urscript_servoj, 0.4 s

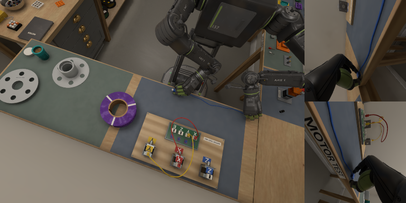R joints 100 7 -124 115 55 -106 95, 427 -125 12, 7 -69 -72, 100 3 6, 14, tips 14 25 124, 15 63 128, 6 43 74, -10 40 66, -21 39 60. L joints 88 51 -115 130 24 -104 69, 425 307 13, 6 70 -72, -100 3 -5, 9, tips 15 -26 125, 16 -56 126, 6 -44 74, -10 -40 66, -22 -39 59. Torso joints 369. Base. Camera 798 -187 717, -35 -5 -94, -33 94 7
servoj([1.7430, 0.1309, -2.1646, 1.9985, 0.9564, -1.8496, 1.6512]) # right
rq_move(219) # right
set_thumb([0.014, 0.025, 0.124]) # right
set_index([0.015, 0.063, 0.128]) # right
set_middle([0.006, 0.043, 0.074]) # right
set_ring([-0.010, 0.040, 0.066]) # right
set_little([-0.021, 0.039, 0.060]) # right
servoj([1.5332, 0.8886, -2.0091, 2.2680, 0.4131, -1.8216, 1.2001]) # left
rq_move(232) # left
set_thumb([0.015, -0.026, 0.125]) # left
set_index([0.016, -0.056, 0.126]) # left
set_middle([0.006, -0.044, 0.074]) # left
set_ring([-0.010, -0.040, 0.066]) # left
set_little([-0.022, -0.039, 0.059]) # left
set_torso([0.369])
set_base([0.000, 0.000, 0.0000])

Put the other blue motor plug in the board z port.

servoj([1.7381, 0.1341, -2.1665, 1.9960, 0.9604, -1.8393, 1.6463]) # right
rq_move(254) # right
set_thumb([0.016, 0.041, 0.120]) # right
set_index([0.019, 0.039, 0.119]) # right
set_middle([0.006, 0.043, 0.071]) # right
set_ring([-0.010, 0.040, 0.063]) # right
set_little([-0.021, 0.039, 0.057]) # right
servoj([1.5310, 0.8904, -2.0104, 2.2635, 0.4205, -1.8115, 1.1961]) # left
rq_move(255) # left
set_thumb([0.017, -0.042, 0.121]) # left
set_index([0.019, -0.040, 0.120]) # left
set_middle([0.006, -0.044, 0.069]) # left
set_ring([-0.010, -0.040, 0.060]) # left
set_little([-0.020, -0.040, 0.055]) # left
set_base([0.000, 0.000, 0.0001])
